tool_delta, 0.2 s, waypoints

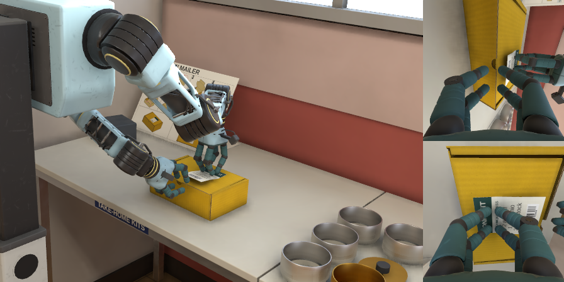R 31 644 1514, -4 100 -4, -67 -5 -74, 4, tips 19 -11 131, 19 10 131, -19 10 131, -19 -11 132. L -56 650 1416, 52 57 64, 38 -82 42, 14, tips 19 15 131, 19 -15 131, -19 -15 131, -19 15 131. Base. Camera 1520, 2 35 94, 100 -6 0

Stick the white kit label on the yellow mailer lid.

R503499506504500500508t499492503i500500500m500500500r500490504 L501473519499495500501t499501500i500500500m500499500r500500500 B500500500
